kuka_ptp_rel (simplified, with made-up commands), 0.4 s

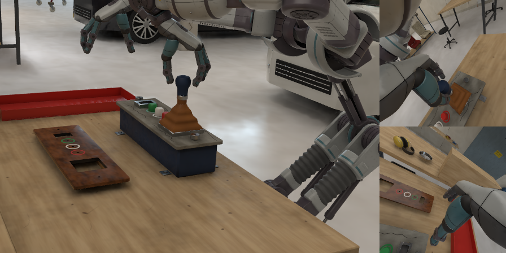R joints 126 30 -74 97 -119 91 -117, 821 -17 290, 0 0 -100, 100 0 0, 119, tips 21 -14 152, 30 130 154, 6 130 155. L joints -28 139 63 94 128 -115 -151, 656 271 257, 1 0 -100, 94 -33 1, 53, tips 21 -22 153, 30 -95 155, 5 -95 155. Torso joints 348. Base. Camera 1107 1714 606, -30 -90 -31, -95 30 6

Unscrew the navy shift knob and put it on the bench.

L: PTP_REL {A1 0.07, A2 -0.07, A3 -0.17, A4 -0.24, A5 0.69, A6 0.33, A7 1.21}
L: GRIP(40.5)
L: SET_thumb({thumb_x 0.0, thumb_y -5.7, thumb_z -0.4})
L: SET_index({index_x -0.7, index_y 8.5, index_z 0.0})
L: SET_middle({middle_x 0.8, middle_y 6.9, middle_z 0.0})
